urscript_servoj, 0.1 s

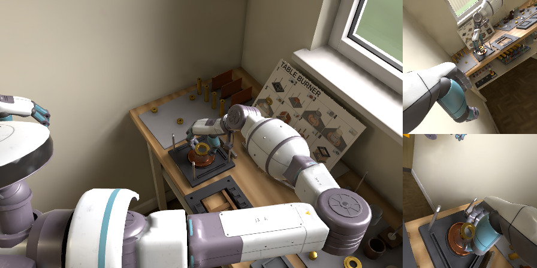R joints 87 84 -73 113 114 -46 -48, 591 -373 80, 6 10 -99, 47 88 11, 46, tips 21 24 153, 34 91 154, 8 90 154. L joints 67 47 -15 137 85 -98 5, 501 170 257, 1 0 -100, -49 87 0, 58, tips 21 -19 153, 30 -97 154, 6 -97 155. Torso joints 453. Base. Camera -247 -382 1100, 66 1 -75, 1 -100 0
servoj([1.5256, 1.4710, -1.2782, 1.9716, 1.9837, -0.8058, -0.8321]) # right
rq_move(157) # right
set_thumb([0.021, 0.024, 0.153]) # right
set_index([0.034, 0.091, 0.154]) # right
set_middle([0.008, 0.090, 0.154]) # right
servoj([1.1616, 0.8274, -0.2620, 2.3860, 1.4886, -1.7086, 0.0901]) # left
rq_move(131) # left
set_thumb([0.021, -0.019, 0.153]) # left
set_index([0.030, -0.097, 0.154]) # left
set_middle([0.006, -0.097, 0.155]) # left
set_torso([0.453])
set_base([0.000, 0.000, 0.0000])

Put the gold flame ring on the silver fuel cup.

servoj([1.5477, 1.4447, -1.2764, 1.9799, 1.8808, -0.8678, -0.7324]) # right
rq_move(189) # right
set_thumb([0.023, 0.049, 0.147]) # right
set_index([0.032, 0.076, 0.151]) # right
set_middle([0.008, 0.078, 0.150]) # right
servoj([1.1614, 0.8277, -0.2614, 2.3869, 1.4890, -1.7085, 0.0906]) # left
set_thumb([0.022, -0.019, 0.153]) # left
set_index([0.030, -0.096, 0.155]) # left
set_middle([0.006, -0.097, 0.154]) # left
set_base([0.000, 0.000, 0.0002])
